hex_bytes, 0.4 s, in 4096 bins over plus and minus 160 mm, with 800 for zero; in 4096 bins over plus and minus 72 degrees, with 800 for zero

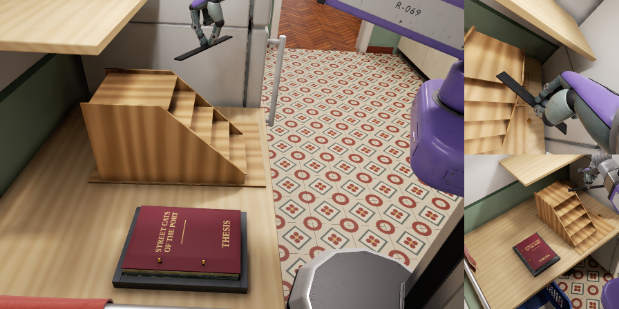R -47 279 797, 6 100 -6, -87 8 48, 5, tips 15 39 120, 23 56 121, 6 61 123, -8 29 64, -17 31 57. Base. Camera 576, 3 62 79, 100 -4 0

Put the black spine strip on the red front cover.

C4C5D78387F67C75A8FFF800800800800800800800800800800800800800800800800800800
